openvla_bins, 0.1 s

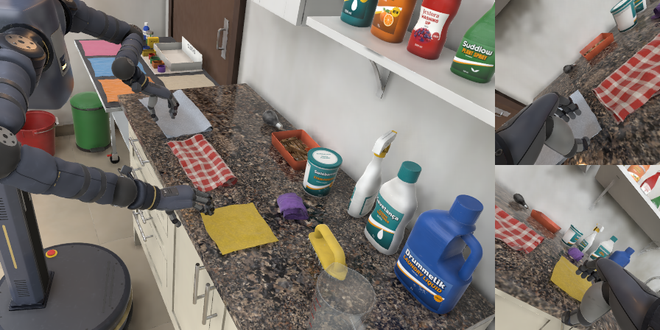R -147 131 1079, 31 67 67, 86 -50 10, 75, tips 15 2 124, 21 92 126, 4 92 126, -13 92 122, -27 90 109. L -297 -174 1440, 1 79 61, -92 24 -31, 44, tips 16 -17 124, 21 -76 126, 4 -76 125, -12 -77 121, -27 -79 109. Base. Camera 1509, 12 -82 -56

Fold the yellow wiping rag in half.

131 134 128 129 129 127 200 128 128 128 128 128 128 128 128 128 128 128 128 128 128 128 128 128 128 128 128 128 117 128 128 128 128 128 128 128 128 128 128 128 128 128 128 128 128 128 128
